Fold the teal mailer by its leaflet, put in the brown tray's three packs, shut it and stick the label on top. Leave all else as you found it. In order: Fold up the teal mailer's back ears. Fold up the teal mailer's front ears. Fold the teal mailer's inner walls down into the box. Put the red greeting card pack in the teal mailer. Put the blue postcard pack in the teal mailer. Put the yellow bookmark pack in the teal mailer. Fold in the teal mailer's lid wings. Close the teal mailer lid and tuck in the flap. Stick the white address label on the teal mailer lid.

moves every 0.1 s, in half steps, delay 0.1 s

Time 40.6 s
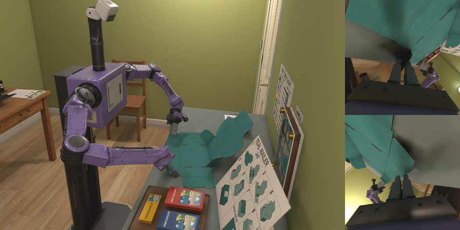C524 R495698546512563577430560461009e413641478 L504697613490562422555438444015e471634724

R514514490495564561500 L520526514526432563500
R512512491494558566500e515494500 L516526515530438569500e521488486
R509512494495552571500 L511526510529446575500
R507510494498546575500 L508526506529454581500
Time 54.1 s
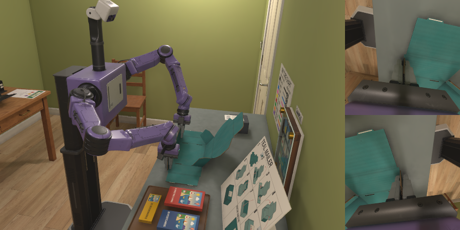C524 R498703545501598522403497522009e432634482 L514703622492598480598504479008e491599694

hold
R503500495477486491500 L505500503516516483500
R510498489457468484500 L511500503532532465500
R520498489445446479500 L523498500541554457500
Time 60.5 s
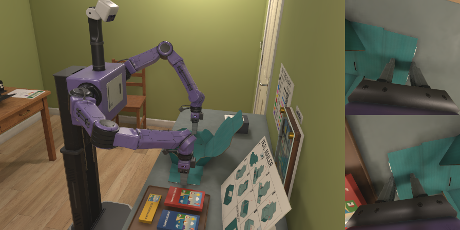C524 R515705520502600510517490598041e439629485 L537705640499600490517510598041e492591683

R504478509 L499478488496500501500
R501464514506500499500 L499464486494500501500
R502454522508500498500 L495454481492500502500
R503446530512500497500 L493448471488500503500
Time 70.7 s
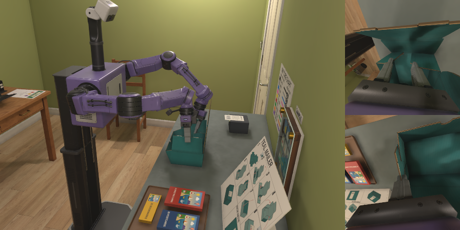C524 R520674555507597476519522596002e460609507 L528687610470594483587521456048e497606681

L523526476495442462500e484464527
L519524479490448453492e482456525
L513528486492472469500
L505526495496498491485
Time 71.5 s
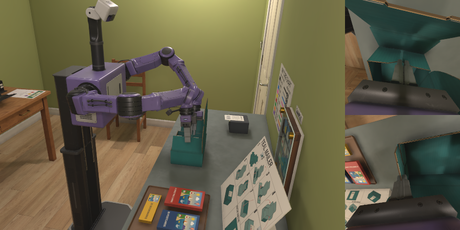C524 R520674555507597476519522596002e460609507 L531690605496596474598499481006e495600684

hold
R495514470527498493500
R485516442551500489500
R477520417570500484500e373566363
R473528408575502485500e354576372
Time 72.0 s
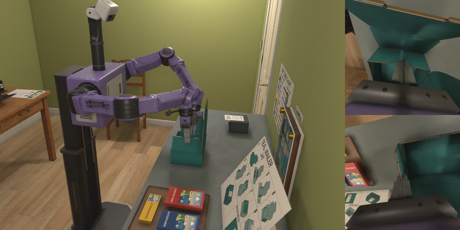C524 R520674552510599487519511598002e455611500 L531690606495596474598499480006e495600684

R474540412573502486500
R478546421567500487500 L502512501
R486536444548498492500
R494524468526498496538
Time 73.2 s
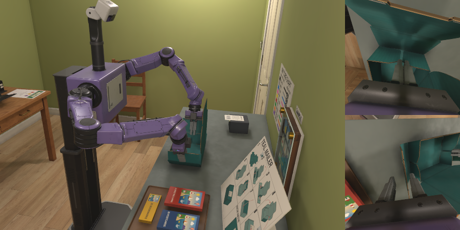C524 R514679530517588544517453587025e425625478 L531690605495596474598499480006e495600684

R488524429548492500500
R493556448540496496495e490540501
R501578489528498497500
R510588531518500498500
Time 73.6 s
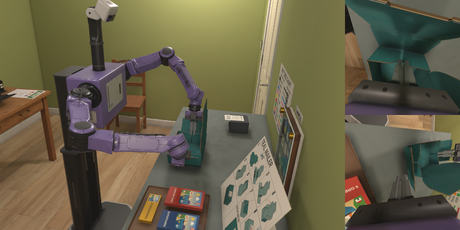C524 R511680517514573567514432572004e421628477 L531690605495596474598499480006e495600684

R516588562
R519582576504502499500
R518546580
R518506578500500500512
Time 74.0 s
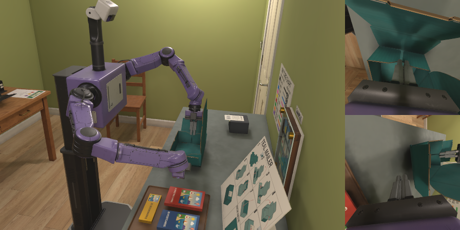C524 R513694524514567573513426566004e425634479 L531690605495596474598499480006e495600684

R516474570500500500500
R516460562500500500521e511494503
R515460558
R515464560500500500514
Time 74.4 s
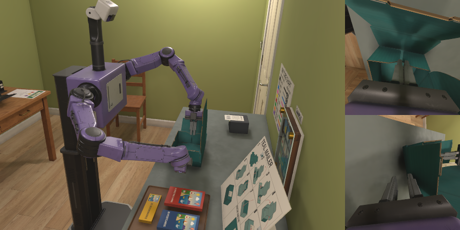C524 R515693536515567573513426566031e428634480 L531690605495596474598499480006e495600684

R516472562
R516480564500500500496
R517486568
R517492566
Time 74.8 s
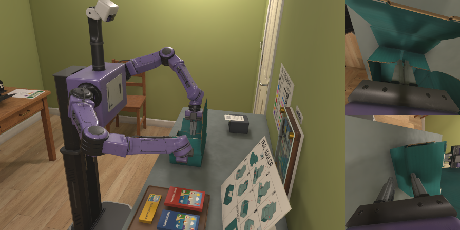C524 R517688546515567573513426566044e431634482 L531690605495596474598499480006e495600684

R512498548
R507500529
hold
hold
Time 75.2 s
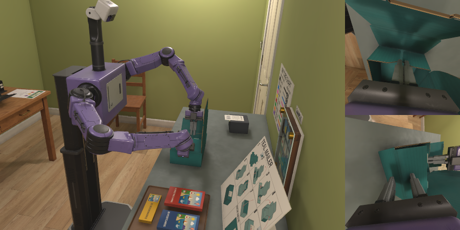C524 R519686554515567573513426566040e435633483 L531690605495596474598499480006e495600684

hold
hold
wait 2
R503508503481504499500e504492501
R505514505462510497500e511474501
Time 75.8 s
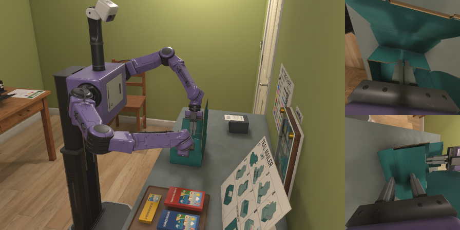C524 R519686555515567573513426566040e435633483 L531690605496596474598499480006e495600684

R505518505445514495500e520460505
R507520504441516494500e527454510
R511524503438516491500e538458519
R513526503439514487497
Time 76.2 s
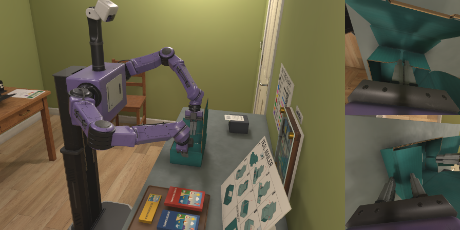C524 R519688555520582554516443580040e437628484 L531690605496596474598499480006e495600684

R515530500438514483500
R516532498439512480500
R517534496442510475500
R517536494445508471495e549494537 L502512501500498502510
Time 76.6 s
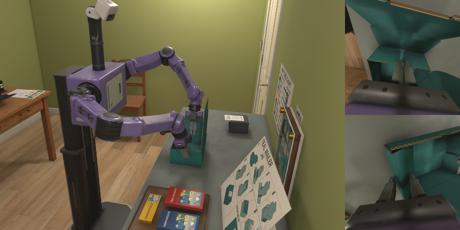C524 R520692556531593522520471594038e444622488 L531690605496596474598499480006e495600684

R516540492450506467500e539506533
R516542492461506467500e532518529 Le502512500
R514532490473504476500
R509520485486502487489 L504516501
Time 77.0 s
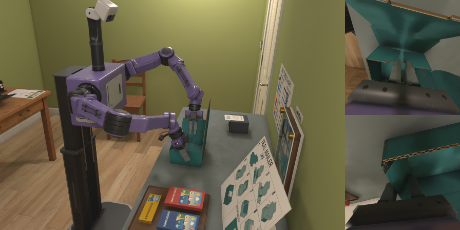C524 R522698555547588494521495598033e451622494 L531690605496596473598499480014e495600684

R503514481
R500512484498500500490
R500508485499500502485
L502516500502500501500
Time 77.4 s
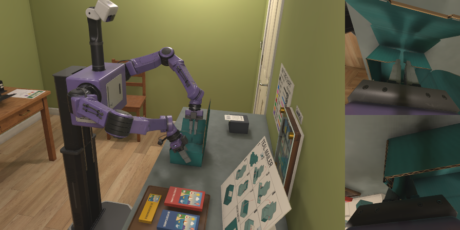C524 R523700553552585489521499598018e451623494 L531690605496596473598499480014e495600684

R502504491
R502506491499500502497
R502514493
R502526493
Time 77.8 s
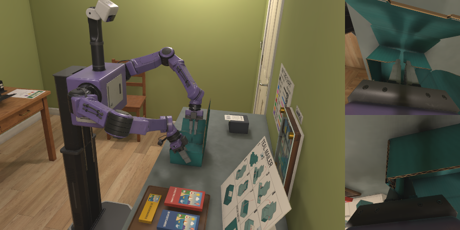C524 R523700553552585489521499598014e451623494 L531690605496596474598499480014e495600684

R502538493
R502546493
R502544493
R503538495
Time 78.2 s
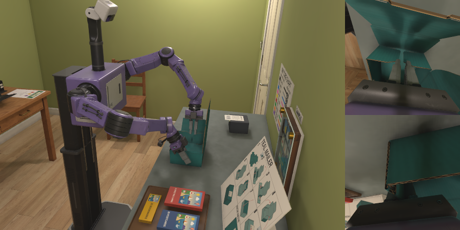C524 R523701553552585488522500598014e451623494 L531689605496596474598498480015e495600684

hold
R505534495500498498516 L504516499501498504492
R505532495
L504512499
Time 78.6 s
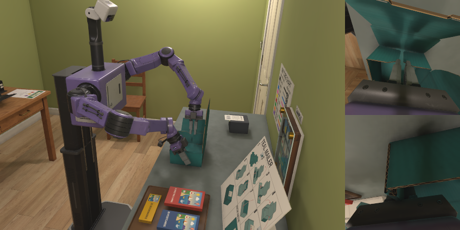C524 R522702553551586489522500598014e452623495 L531690605496597474598499480004e495601684

R505528495499500496500
R506526492497500495500
R505524486487500497500 L502512500
R503522481475500500500e517512518 L502514500
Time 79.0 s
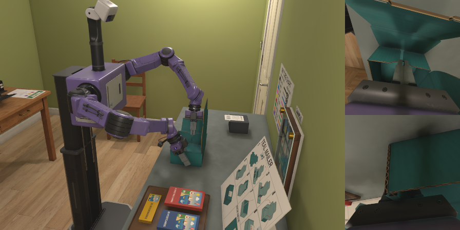C524 R522703553550586489521500598030e452623495 L531690605496596474598499481004e495601684

R503522481475500500500e517512518
R505520486e511508512
R506514490e506508507
R506508492
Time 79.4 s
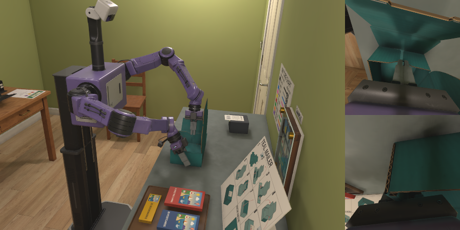C524 R522703551548585481521510597030e454623497 L531690606496596474598499481004e495600684

hold
hold
hold
R505510495
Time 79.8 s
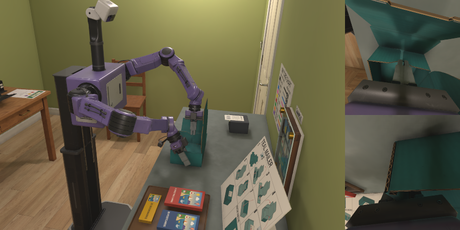C524 R522702551549585480521511597030e454623497 L531690606496596474598499481003e495600684

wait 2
R508512500513500495500 L490480509500492506537
R510512506523498494500 L481448523499480513500
R510512506523500494500 L482428544496454526500
R507512502513500495481 L489430563493430539500
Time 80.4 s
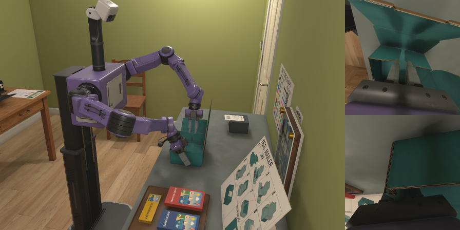C524 R523702552550585486521504598030e452623495 L529686608494596473599502486040e493597688

L499434577489414548500
R505510497 L505438583488406552500e456492585
L509446584487404555500
L513456583489404554500
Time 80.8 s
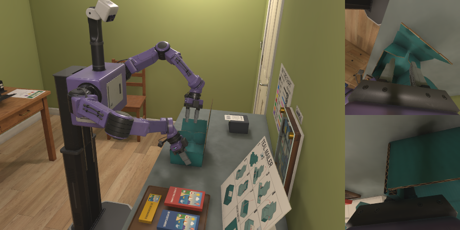C524 R523702552551585489521500598014e451624494 L528676618487593465594523525040e487594698

R505510497500500498496 L524480579489404554500
L536504576489404554500
L544526576487408553500
L545542573484418550472
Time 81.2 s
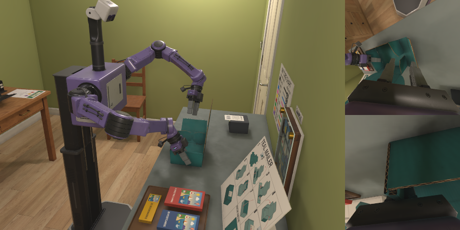C524 R523702552551585489521500598014e451624494 L532671633484584448552552568040e480596711

L539562571477442539500
L527578557470468526485
L511592520473486515500
L498596478481494507500
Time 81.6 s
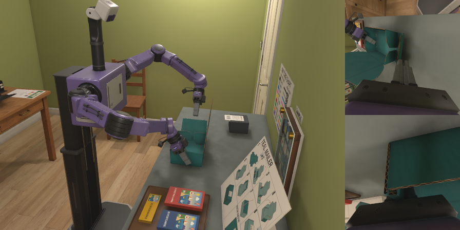C524 R523702553551585489521500598014e451624494 L537679643485574435518567572005e479603715

L488596437488498503500
L483588416e536544464
L482550412
L485504415500500498511
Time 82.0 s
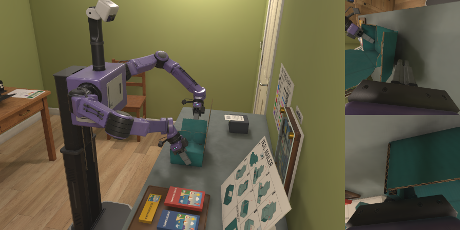C524 R523702553551585489521500598014e451624494 L536695636484567428513574566005e484612712

L488470427
L488456435500500498525
L487460439
L488464437500500500514
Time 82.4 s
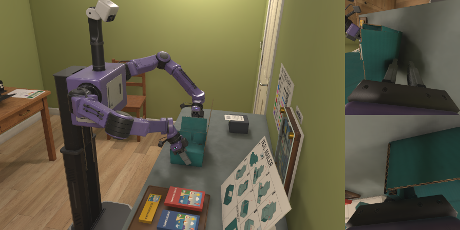C524 R523702553552585489521500598014e451624494 L534693624485567427514574566030e487611708

L488472435
L489478433500500500497
L487486431
L487492433
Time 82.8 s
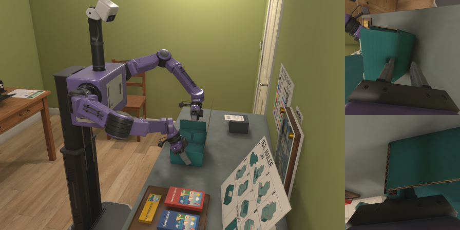C524 R523702553552585489521500598014e451624494 L531688614485567427514574566044e489607704

L492496452
L495500470
hold
hold
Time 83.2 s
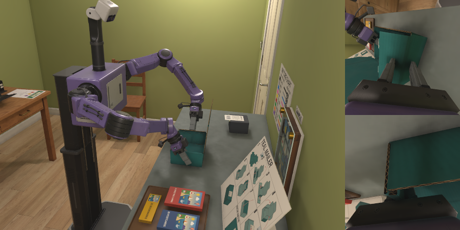C524 R523702552552585489521500598014e451624494 L530687606485567427514574565040e491606699

hold
hold
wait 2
L503508495518496491500
L504512493535492483500
